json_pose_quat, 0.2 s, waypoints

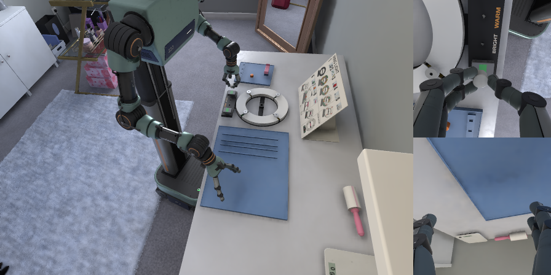R 470 -294 136, 55 0 -83, 0 100 0, 126, tips 0 -75 146, 12 74 147, -12 74 147. L 188 343 104, 0 0 -100, -96 -27 0, 12, tips 0 15 145, 12 -14 146, -12 -13 146. Base. Camera 715 -788 1121, -36 53 -77, 88 47 -8
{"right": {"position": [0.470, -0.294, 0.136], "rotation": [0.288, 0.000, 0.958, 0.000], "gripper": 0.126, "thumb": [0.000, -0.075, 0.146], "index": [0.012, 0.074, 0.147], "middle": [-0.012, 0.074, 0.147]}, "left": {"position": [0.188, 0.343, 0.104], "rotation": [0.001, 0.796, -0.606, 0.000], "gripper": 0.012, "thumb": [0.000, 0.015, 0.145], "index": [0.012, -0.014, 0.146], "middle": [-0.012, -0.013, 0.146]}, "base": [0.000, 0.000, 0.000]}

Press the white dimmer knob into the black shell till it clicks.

{"right": {"position": [0.471, -0.293, 0.135]}, "left": {"position": [0.190, 0.344, 0.103], "rotation": [0.001, 0.796, -0.606, -0.002], "gripper": 0.000, "thumb": [0.000, 0.004, 0.140], "index": [0.012, -0.006, 0.143], "middle": [-0.012, -0.004, 0.143]}, "base": [0.008, -0.030, 0.001]}
